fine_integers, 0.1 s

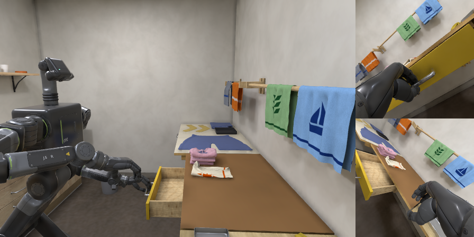R 416 -206 1002, 28 20 -94, 78 53 34, 36, tips 15 22 124, 21 73 125, 4 72 125, -13 72 122, -28 75 109. L 396 234 722, 71 -1 -70, -70 1 -71, 3, tips 15 -37 123, 20 -55 124, 4 -56 124, -12 -56 122, -28 -55 109. Base. Camera 650 -983 1390, -5 98 -18, 100 5 -1
41610,-20644,100157,13794,26034,4638,3593,1493,2161,12411,2116,7269,12543,379,7238,12544,-1272,7242,12179,-2780,7474,10927,39634,23366,72182,-17413,17739,-7397,296,1515,-3738,12294,2047,-5494,12409,446,-5573,12381,-1225,-5626,12215,-2785,-5509,10883,0,0,0

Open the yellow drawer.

41602,-20639,100166,13795,26035,4641,3604,1503,2138,12413,2113,7276,12541,382,7245,12541,-1269,7249,12176,-2775,7494,10926,38587,23295,72164,-17459,17730,-7389,0,1736,-5336,11684,2010,-4704,12105,462,-5193,12196,-1253,-5231,12030,-2770,-5516,10919,-7,-2,0
